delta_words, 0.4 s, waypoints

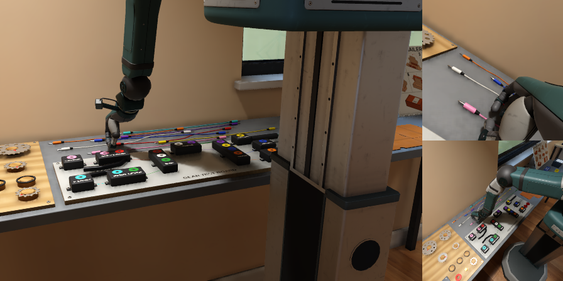R -289 407 1186, -20 98 -8, -37 0 93, 7, tips 18 31 106, 18 63 108, 6 44 74. Base. Camera 426, 1 31 95, 100 -2 0

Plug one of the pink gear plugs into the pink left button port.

R left 33 down 20 near 13 ccw 3 open 1t500500500i500500500m500500500 B500500500
